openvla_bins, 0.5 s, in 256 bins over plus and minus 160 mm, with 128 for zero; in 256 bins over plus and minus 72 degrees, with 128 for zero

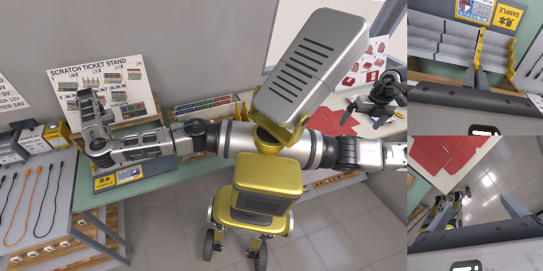R 610 -45 780, 3 66 75, 98 13 -16, 110. L -442 -7 926, 5 69 72, -94 27 -19, 6. Base. Camera 852, -3 -66 -75

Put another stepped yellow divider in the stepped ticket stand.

128 128 128 128 128 128 255 130 160 165 128 127 127 0 128 128 128
